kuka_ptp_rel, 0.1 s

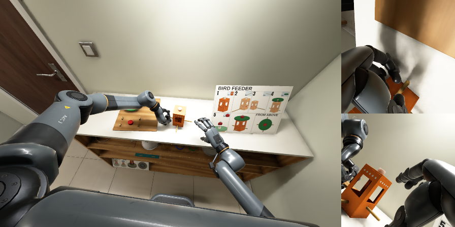R joints -16 32 -32 107 12 14 5, 494 -114 99, 66 44 -61, 50 35 79, 95, tips 17 -9 123, 29 102 125, 6 103 124, -18 103 121. L joints 65 41 -104 56 -29 48 -29, 608 75 39, 50 -66 -56, 80 10 59, 8, tips 17 -29 108, 25 -63 109, 6 -44 74, -13 -40 66. Torso joints 784. Head 7 52. Camera 125 9 692, 62 8 -78, 12 -99 0

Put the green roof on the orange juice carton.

R: PTP_REL {A1 0.01, A2 0.05, A3 0.01, A4 -0.02, A5 0.03, A6 0.05, A7 0.03}
R: GRIP(96.0)
L: PTP_REL {A1 0.35, A2 1.53, A3 0.19, A4 1.01, A5 -0.21, A6 0.61, A7 -0.04}
